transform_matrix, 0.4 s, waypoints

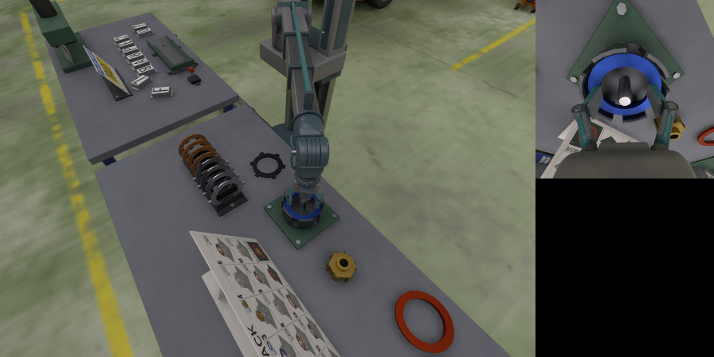R 559 714 73, 0 1 -100, -71 71 1, 74. Base. Camera 862 976 735, -33 -49 -81, -82 58 -2
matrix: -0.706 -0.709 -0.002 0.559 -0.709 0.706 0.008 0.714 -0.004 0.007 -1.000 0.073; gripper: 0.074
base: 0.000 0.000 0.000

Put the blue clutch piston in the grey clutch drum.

matrix: -0.706 -0.708 -0.004 0.559 -0.708 0.706 0.005 0.715 -0.001 0.006 -1.000 0.047; gripper: 0.071
